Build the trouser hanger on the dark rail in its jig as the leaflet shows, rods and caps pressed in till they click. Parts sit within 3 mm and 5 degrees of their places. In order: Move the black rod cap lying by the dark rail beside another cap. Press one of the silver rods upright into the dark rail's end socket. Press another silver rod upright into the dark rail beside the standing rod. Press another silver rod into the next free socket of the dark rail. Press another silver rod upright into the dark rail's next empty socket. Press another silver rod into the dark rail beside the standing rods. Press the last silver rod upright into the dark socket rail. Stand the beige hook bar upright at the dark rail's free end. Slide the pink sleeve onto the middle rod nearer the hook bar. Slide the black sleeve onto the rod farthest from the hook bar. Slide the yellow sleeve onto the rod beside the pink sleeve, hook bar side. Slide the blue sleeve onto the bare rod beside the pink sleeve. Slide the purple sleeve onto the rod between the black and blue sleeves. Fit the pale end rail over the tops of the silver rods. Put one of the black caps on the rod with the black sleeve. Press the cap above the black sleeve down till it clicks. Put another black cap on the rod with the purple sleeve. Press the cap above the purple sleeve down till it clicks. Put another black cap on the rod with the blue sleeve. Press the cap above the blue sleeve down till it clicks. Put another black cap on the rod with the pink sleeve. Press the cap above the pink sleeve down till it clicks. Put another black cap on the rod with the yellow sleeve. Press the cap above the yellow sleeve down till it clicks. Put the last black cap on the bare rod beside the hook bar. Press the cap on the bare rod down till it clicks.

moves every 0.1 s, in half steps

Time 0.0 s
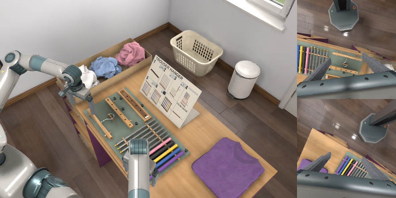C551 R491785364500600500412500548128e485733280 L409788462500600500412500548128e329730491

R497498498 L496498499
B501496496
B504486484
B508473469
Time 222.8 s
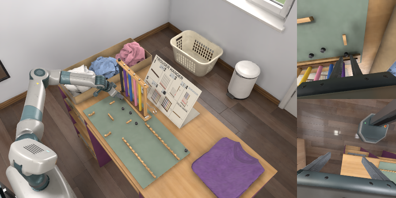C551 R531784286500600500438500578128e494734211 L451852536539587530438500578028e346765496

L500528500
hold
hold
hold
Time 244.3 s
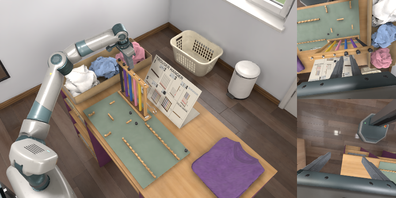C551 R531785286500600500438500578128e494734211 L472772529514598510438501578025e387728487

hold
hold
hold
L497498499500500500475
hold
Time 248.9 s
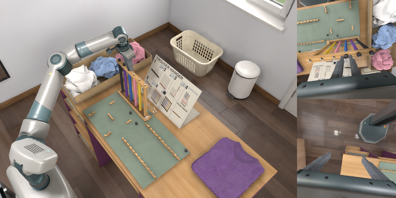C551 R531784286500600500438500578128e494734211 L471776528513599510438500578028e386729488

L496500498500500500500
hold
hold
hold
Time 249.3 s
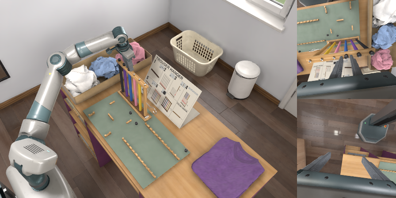C551 R531785286500600500438500578128e494734211 L471776528513599510438500578028e386729488

hold
hold
L495480498
L493464495
L481464479501500497500
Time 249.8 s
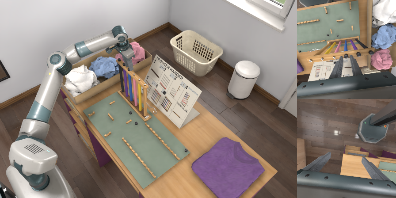C551 R531784286500600500438500578128e494734211 L471774528513599510438500578028e386728488

L468480460502500496500
L454520443502500496500
L448556433504500495500e409524522
L449588430503500494500e407536523
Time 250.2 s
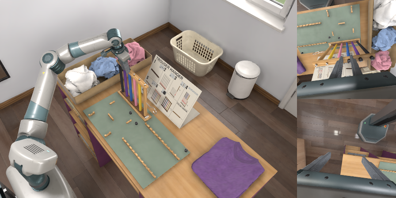C551 R531784285500600500438500578128e494734211 L465775520515598513437500578028e375729490

L454604432503500494500
L464612437503500494500
L475618443503500494500
L488622451503500494500
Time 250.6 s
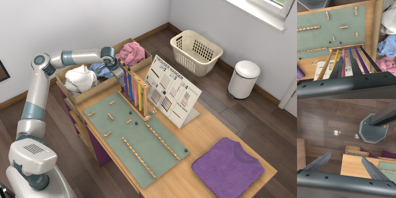C551 R531784286500600500438500578128e494734211 L459793510519597516437499578028e362737493

L498626460503502494500e482550513
L511628471503502494500e500548512
L519628480503500494500e513548511
L528626489503500494500e527550510
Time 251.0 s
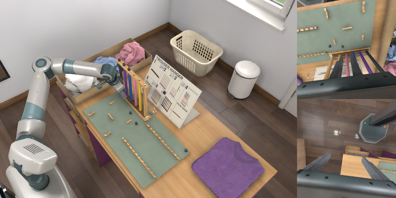C551 R531784286500600500438500578128e494734211 L460814504522596518438500578028e360745495

L536626495503500494500e537552509
L540622502503500494500e543554508
L542620506503500494500e547554506
L533604506
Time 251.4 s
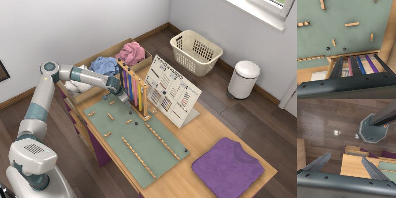C551 R531785286500600500438500578128e494734211 L467836504525595520437500578028e367754496

L521586504502500496500
L510554501
L503526501
hold
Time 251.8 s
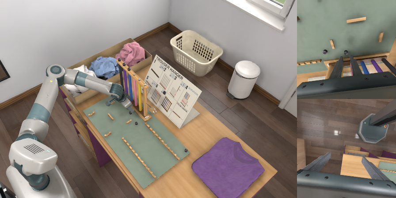C551 R531785286500600500438500578128e494734211 L470847505526594521437500578028e371759497

hold
hold
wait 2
L498514501
L498528501
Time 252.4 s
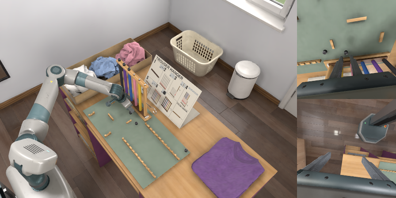C551 R531784286500600500438500578128e494734211 L470848505527594521437500578028e371760497

L498540501
L499540498
L499528498
hold
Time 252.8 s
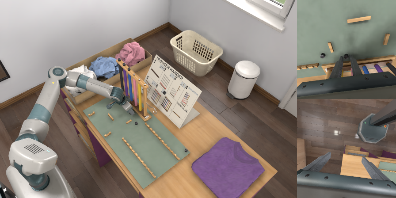C551 R531785286500600500438500578128e494734211 L470855505526594521437500578028e372763497

hold
hold
L498498501500500500472
hold
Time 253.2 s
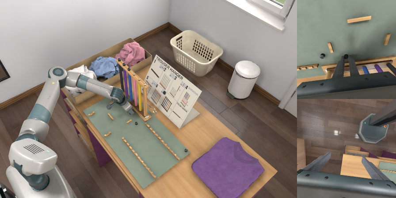C551 R531785286500600500438500578128e494734211 L470855505526594521437500578017e372763497

hold
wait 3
L497478499
L497454499e497476499
L497418499e492454498
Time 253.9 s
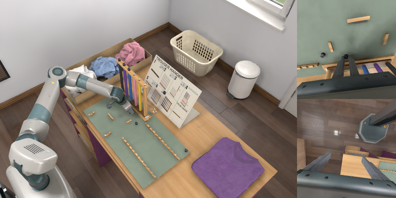C551 R531785286500600500438500578128e494734211 L470852505526594521437500578017e371762497

L497392499
L497372502
L494362506
L492358507
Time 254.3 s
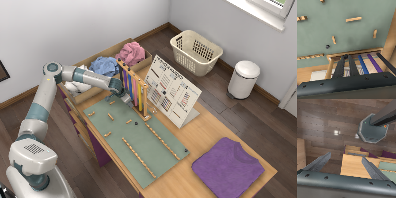C551 R531785286500600500438500578128e494734211 L470833505527594521438500578017e368753496

L492358507e488440491
L492358507e491438489
L494358506e495438487
L493358504e497440486
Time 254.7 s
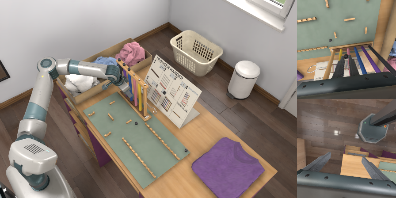C551 R531784286500600500438500578128e494734211 L469812507527594521437500578017e366743495

L494358506e503442485
L492358507e505442484
L493358508e508444482
L501360513e520444479
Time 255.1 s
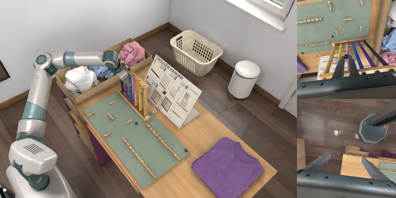C551 R531784286500600500438500578128e494734211 L468785508527594521437500578017e366733492

L515368522e536446478
L542400541e563458478
L561440555e581474481
L559494552
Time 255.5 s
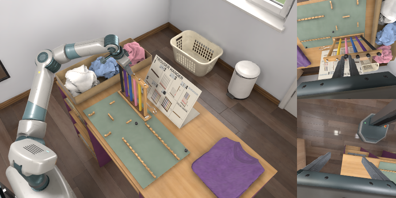C551 R531784285500600500438500578128e494734211 L474767513526594520438501578017e374725488

L541528536
L517536518
hold
hold
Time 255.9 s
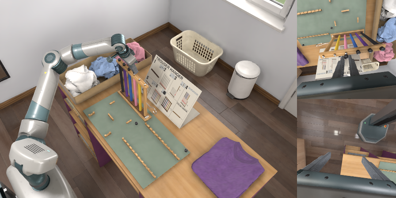C551 R531785286500600500438500578128e494734211 L479771518526594521437500578017e380727489

hold
hold
hold
hold
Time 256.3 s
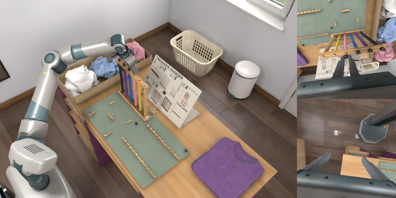C551 R531785286500600500438500578128e494734211 L479772518526594521437500578017e380727489

hold
L496500500
L496504500
L497510499
L497514499
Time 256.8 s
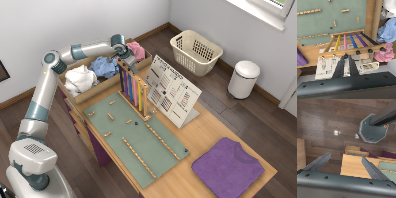C551 R531785286500600500438500578128e494734211 L479773518526594521437500578017e379728489

L497516499
L497514499
L497510499
L497504499500500500510
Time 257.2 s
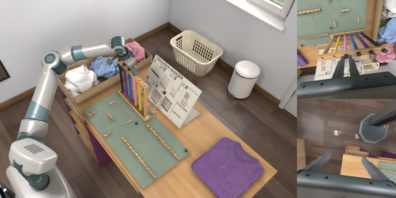C551 R531785286500600500438500578128e494734211 L479775518526594521437500578017e379729489

L497502499500500500508
hold
hold
L497498499
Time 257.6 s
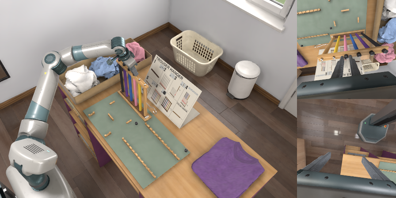C551 R531785286500600500438500578128e494734211 L479775518526594521437500578021e379729489

hold
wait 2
L498494501498500504500
L499490503493500508500
L502486503487500514500
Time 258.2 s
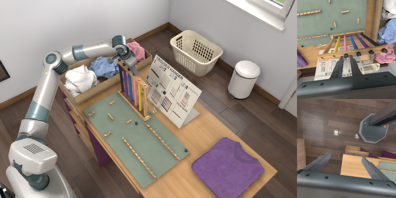C551 R531784286500600500438500578128e494734211 L479775518524595519438500578025e381729489

L502482503485500518500
L504482502487500517500
L501484502490500515500
hold
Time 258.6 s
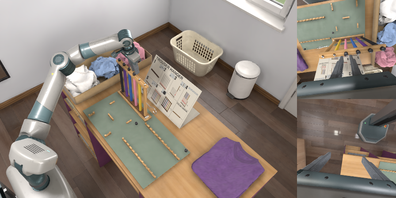C551 R531785286500600500438500578128e494734211 L480772519514598511437500578025e391727486

hold
hold
L497498499500500500500
L497498499500500500475
hold
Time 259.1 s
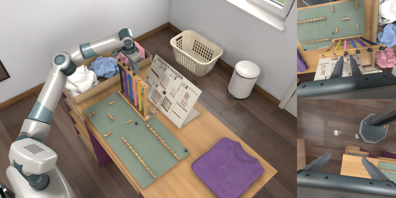C551 R531784286500600500438500578128e494734211 L480772519513599511437500578013e393727485

hold
hold
hold
L497504499
L497512499
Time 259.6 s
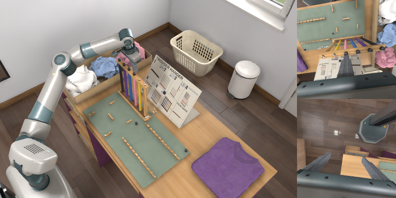C551 R531785286500600500438500578128e494734211 L480772519513599511437500578000e393727485

L497522499e499508503
L496530500e496510505
L497538502
L497548502
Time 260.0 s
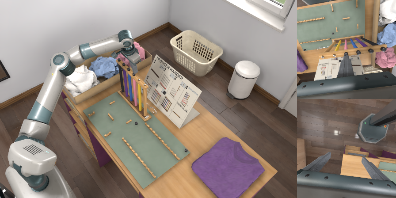C551 R530784285500600500438500578128e494734211 L480773518514598511437500578000e392727486

L500550504
L500546504
L501532506
L500516504
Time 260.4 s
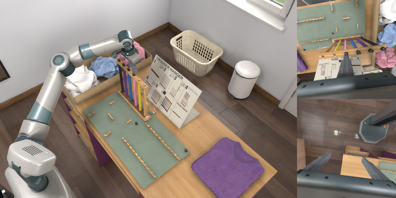C551 R531785285500600500438500578128e495734211 L480773518514598512437500578000e392727486

L500504504
L499492503
L497490499
L495490498499500498526
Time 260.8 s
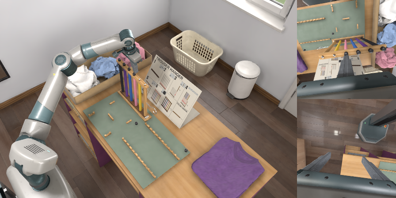C551 R531785286500600500438500578128e494735211 L481773519513599511438500578000e393727485

hold
hold
hold
L498502501
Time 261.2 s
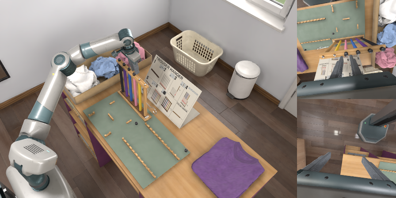C551 R531784285500600500438500578128e494734211 L480772519514599510437501578026e392727485

L497508499
L494516497
L493520495
L491518496
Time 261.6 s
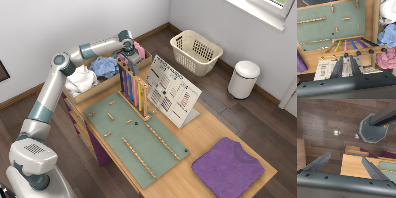C551 R531784286500600500438500578128e494734211 L480775518514599510437500578026e391728486

L494512497
hold
hold
L497500499
L497500499500500500474
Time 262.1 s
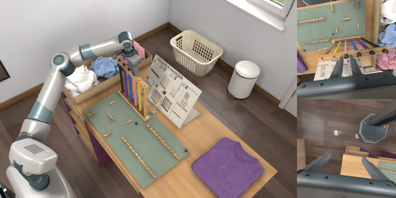C551 R531784286500600500438500578128e494734211 L479776518514599510437501578026e390729487

hold
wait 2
L497496499
L497492499
hold
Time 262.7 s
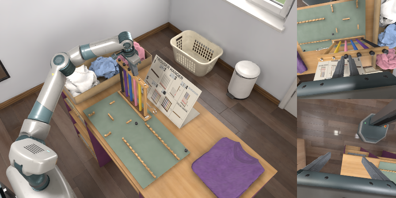C551 R531785286500600500438500578128e494734211 L479776518513599510437500578017e390729487

L497490499
hold
hold
hold
hold
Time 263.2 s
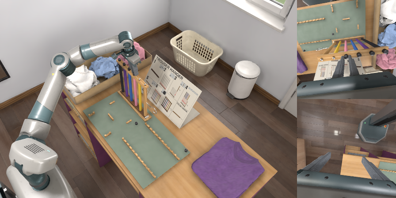C551 R531784286500600500438500578128e494734211 L479776518514599510437501578017e391729487

L496496498
L496500498500500500511
hold
hold
hold
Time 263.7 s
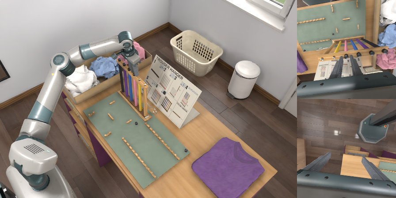C551 R531784285500600500438500578128e494734211 L479776518514599510437501578028e390729487

hold
hold
hold
hold
L495478498e505486493
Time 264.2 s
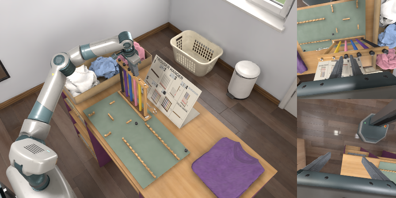C551 R531785286500600500438500578128e494734211 L479776518513599510437500578028e391729487

L493462495e503478489
L482462476502500499500
L468482452503500498500
L456520431504500495500
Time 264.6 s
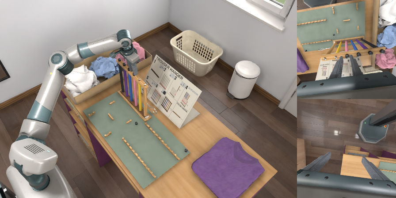C551 R531785286500600500438500578128e494734211 L477771515514598511437500578028e388725486

L450554420503500494500
L451584417503500494500e423530526
L460600417502500495500e438534521
L469608421503500494500
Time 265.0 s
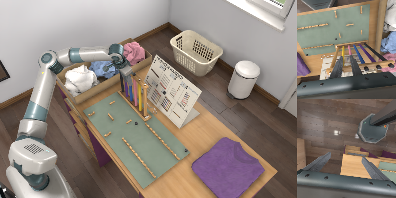C551 R531784286500600500438500578128e494734211 L470783502517597514437500578028e374729490

L478614425503502494500
L488620433503502494500
L500624443502502495500e503548514
L512626452502500495500e520548511
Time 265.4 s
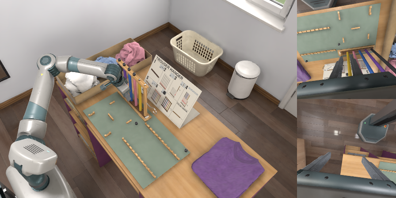C551 R531784286500600500438500578128e494734211 L468803490521596517438500578028e370737493

L522628462503500494500e531548510
L533628472503500494500
L539628480503500494500
L543626487503500494500
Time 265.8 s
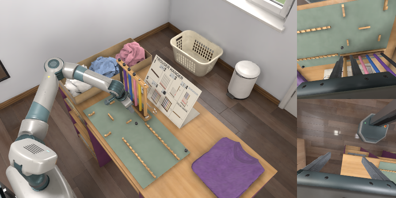C551 R531785286500600500438500578128e494734211 L473824485524595519437500578028e376746494

L543624491503500494500e556562501
L536610495
L526590497502500496500
L512556498
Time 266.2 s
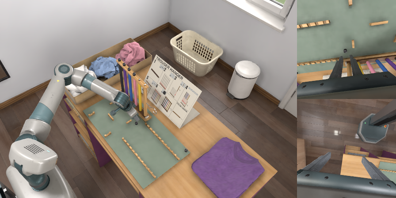C551 R531785286500600500438500578128e494734211 L480844484526595520437500578028e384755495

hold
hold
hold
hold
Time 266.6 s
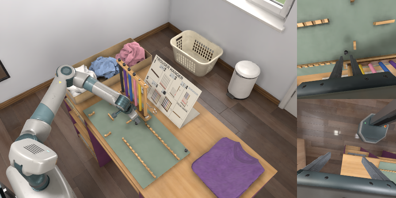C551 R531785286500600500438500578128e494734211 L481847484526594521437500578028e386758495

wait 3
L498514501
L498530501
L498542501
L498542501
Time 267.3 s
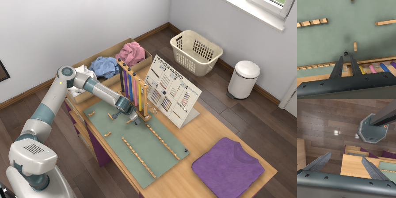C551 R531785285500600500438500578128e494734211 L481851484526594521437500578028e386760495

L498528501
hold
hold
hold
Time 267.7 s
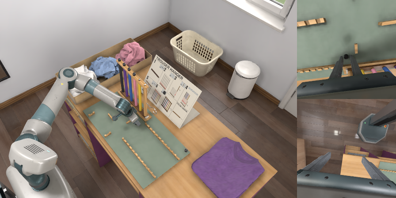C551 R531785286500600500438500578128e494734211 L481855484526594521437500578028e387762495

L498498501500500500472
hold
hold
L497498499
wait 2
